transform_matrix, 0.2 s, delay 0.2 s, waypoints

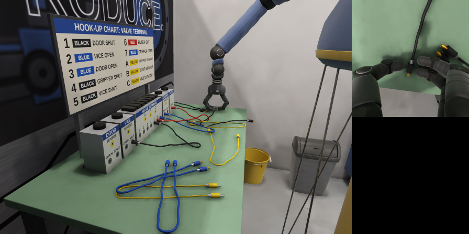R 370 -744 858, -2 -8 -100, 98 -22 0, 27, tips 0 -25 159, 15 25 160, -15 24 160. Base. Camera 673 596 1287, -3 -94 -33, -100 3 0
matrix: 0.217 0.976 -0.016 0.370 0.973 -0.217 -0.076 -0.744 -0.077 0.000 -0.997 0.858; gripper: 0.027; thumb: 0.000 -0.025 0.159; index: 0.015 0.025 0.160; middle: -0.015 0.024 0.160
base: 0.000 0.000 0.000

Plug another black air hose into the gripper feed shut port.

matrix: 0.216 0.976 -0.013 0.370 0.974 -0.216 -0.075 -0.743 -0.076 0.004 -0.997 0.852
base: 0.000 0.000 -0.001
